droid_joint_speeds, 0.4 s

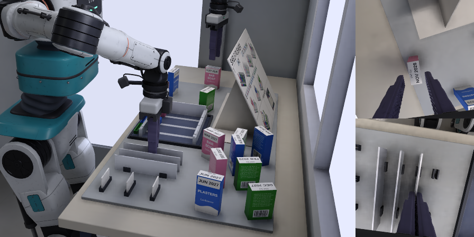R joints 101 45 -121 118 -94 66 -104, 382 -194 45, 0 0 -100, 7 100 0, 2. L joints 94 64 -94 83 92 -90 3, 495 436 147, 0 0 -100, -26 -97 0, 42. Torso joints 389. Base. Camera 584 -1228 632, -12 90 -42, 99 15 5

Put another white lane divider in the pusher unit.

[0.20, 0.07, 0.14, 0.07, 0.24, 0.20, -0.07, 1.00, 0.00, 0.00, 0.00, 0.00, 0.00, 0.00, 0.00, 0.67, 0.000, 0.000, 0.000, 0.000]
